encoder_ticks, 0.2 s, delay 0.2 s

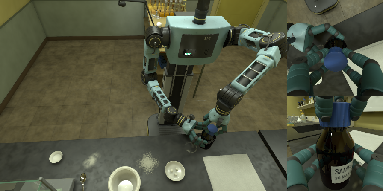R joints -5 5 -18 96 84 -30 8, 512 5 58, 67 74 -8, 74 -67 1, 60, tips 19 -37 130, 19 39 131, -19 39 131, -19 -38 131. L joints 112 4 -125 74 -57 67 122, 512 5 142, 0 -1 -100, 41 91 -1, 23, tips 20 20 129, 19 -19 130, -19 -19 130, -19 21 130. Torso joints 791. Camera 943 -362 826, -70 6 -72, 7 100 2
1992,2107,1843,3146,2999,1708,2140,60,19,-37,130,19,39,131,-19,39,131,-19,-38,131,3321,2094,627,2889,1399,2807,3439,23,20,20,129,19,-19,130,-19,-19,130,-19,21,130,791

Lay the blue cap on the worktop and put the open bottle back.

1990,2105,1846,3141,3008,1707,2131,46,19,-4,121,19,-11,111,-19,-12,111,-19,11,111,3362,2072,580,2893,1460,2787,3838,8,19,-9,115,19,22,103,-19,23,103,-19,-22,103,791
